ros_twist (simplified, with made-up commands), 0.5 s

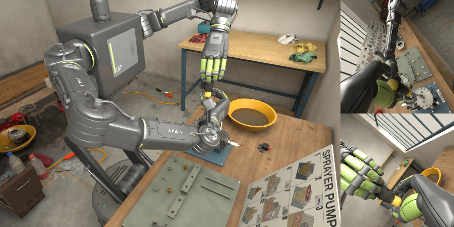R 445 -1 1076, -70 71 1, 71 70 0, 20, tips 16 28 124, 24 63 125, 6 63 125, -10 42 56, -22 41 51. L 436 3 1141, 0 0 -100, -13 99 0, 22, tips 16 -33 123, 21 -68 125, 4 -71 125, -13 -65 121, -27 -67 110. Base. Camera 627 -635 1476, -37 71 -60, 89 45 -2

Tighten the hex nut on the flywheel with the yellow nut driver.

right_twist: {linear: {x: 0.000, y: -0.001, z: 0.000}, angular: {x: 0.00, y: 0.01, z: -0.52}}
right_gripper: {position: 0.003}
right_thumb: {thumb_x: 0.003, thumb_y: 0.030, thumb_z: -0.019}
right_index: {index_x: -0.003, index_y: -0.018, index_z: -0.010}
right_middle: {middle_x: -0.001, middle_y: -0.016, middle_z: -0.010}
right_ring: {ring_x: 0.000, ring_y: 0.000, ring_z: 0.000}
right_little: {little_x: 0.000, little_y: 0.000, little_z: 0.000}
left_twist: {linear: {x: 0.000, y: 0.001, z: 0.002}, angular: {x: 0.01, y: -0.01, z: -0.52}}
left_gripper: {position: 0.004}
left_thumb: {thumb_x: 0.006, thumb_y: -0.035, thumb_z: -0.019}
left_index: {index_x: -0.001, index_y: 0.025, index_z: -0.009}
left_middle: {middle_x: 0.001, middle_y: 0.015, middle_z: -0.004}
left_ring: {ring_x: 0.000, ring_y: 0.005, ring_z: -0.001}
left_little: {little_x: 0.000, little_y: 0.004, little_z: -0.002}
cmd_vel: {linear: {x: 0.000, y: 0.000}, angular: {z: 0.000}}
